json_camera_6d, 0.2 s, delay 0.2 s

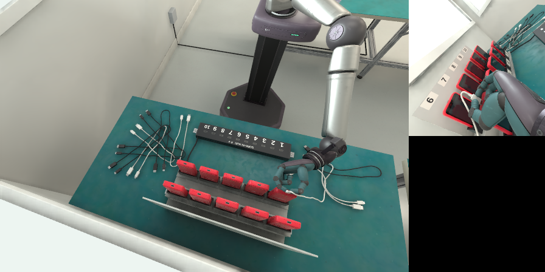R 252 177 572, -36 86 -36, -93 -27 26, 2, tips 20 34 107, 18 56 109, 7 45 63, -10 43 56, -22 42 51. Base. Camera 754, -6 -45 -89
{"arm": {"position": [0.252, 0.177, 0.572], "rotation": [-0.124, -0.429, -0.895, -0.926, -0.273, 0.260], "gripper": 0.002, "thumb": [0.020, 0.034, 0.107], "index": [0.018, 0.056, 0.109], "middle": [0.007, 0.045, 0.063], "ring": [-0.010, 0.043, 0.056], "little": [-0.022, 0.042, 0.051]}, "base": [0.000, 0.000, 0.000]}

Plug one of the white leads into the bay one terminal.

{"arm": {"position": [0.255, 0.178, 0.576], "rotation": [-0.042, -0.429, -0.903, -0.942, -0.284, 0.178], "gripper": 0.000, "thumb": [0.020, 0.054, 0.094], "index": [0.023, 0.037, 0.095], "middle": [0.007, 0.045, 0.062], "ring": [-0.010, 0.043, 0.056], "little": [-0.022, 0.042, 0.051]}, "base": [0.000, 0.000, 0.000]}
